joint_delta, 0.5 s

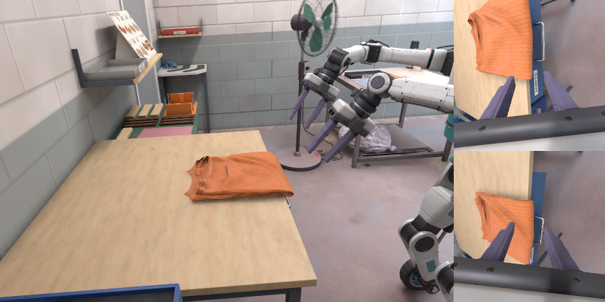R joints 96 33 -90 82 -105 66 -35, 671 -143 277, 54 15 -83, -84 9 -53, 60. L joints 95 26 -91 81 -111 65 -28, 672 92 257, 56 -13 -81, -83 -9 -56, 59. Torso joints 346. Base. Camera 982 945 694, -3 -90 -43, -100 6 -5

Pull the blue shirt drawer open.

L421439427520281454674479 B500500500
